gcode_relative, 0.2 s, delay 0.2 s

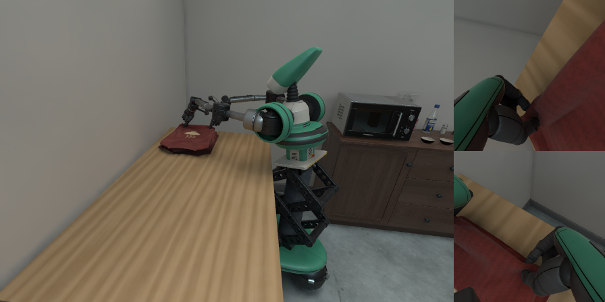R 642 56 868, 6 55 -83, 69 -63 -36, 0, tips 14 39 123, 16 57 124, 7 45 63, -10 43 56, -22 42 51. L 786 166 865, 25 49 -83, -64 73 24, 0, tips 17 -39 123, 16 -58 124, 7 -45 62, -10 -43 56, -22 -42 51. Base. Camera -498 1199 1434, 59 -69 -42, -75 -66 4

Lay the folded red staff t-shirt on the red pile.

T1 G91 G1 X2.7 Y-5.3 Z-2.5 A-0.1 B-0.5 C0.0 S0.0
T1 M100 (thumb) -1.5 -6.1 2.2
T1 M100 (index) -1.0 6.0 3.1
T1 M100 (middle) 0.0 -0.1 1.9
T1 M100 (ring) 0.1 -2.2 2.2
T2 G91 G1 X2.5 Y-5.4 Z-1.4 A-1.1 B-0.8 C0.0 S0.0
T2 M100 (thumb) -0.7 7.2 3.1
T2 M100 (index) -1.4 -6.6 3.7
T2 M100 (middle) 0.0 0.8 2.8
T2 M100 (ring) 0.1 2.3 2.2
